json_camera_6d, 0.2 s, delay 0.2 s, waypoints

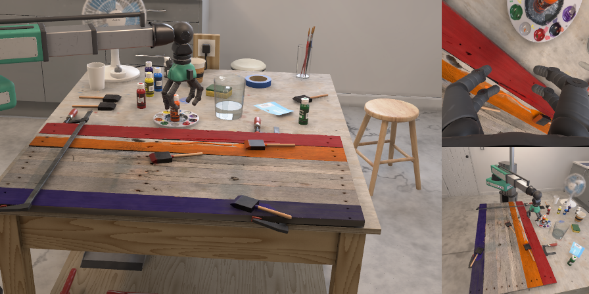R -131 -145 2072, -3 90 43, 78 -25 57, 69, tips 19 -48 147, 18 37 140, -18 37 139, -18 -37 139. Camera 874, 3 -91 -42
{"arm": {"position": [-0.131, -0.145, 2.072], "rotation": [-0.625, -0.349, 0.698, 0.780, -0.249, 0.575], "gripper": 0.069, "thumb": [0.019, -0.048, 0.147], "index": [0.018, 0.037, 0.140], "middle": [-0.018, 0.037, 0.139], "ring": [-0.018, -0.037, 0.139]}}

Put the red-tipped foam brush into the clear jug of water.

{"arm": {"position": [-0.116, -0.116, 2.012], "rotation": [-0.051, -0.427, 0.903, 0.998, -0.001, 0.056], "gripper": 0.038, "thumb": [0.019, -0.031, 0.132], "index": [0.018, 0.022, 0.131], "middle": [-0.018, 0.022, 0.131], "ring": [-0.018, -0.022, 0.131]}}
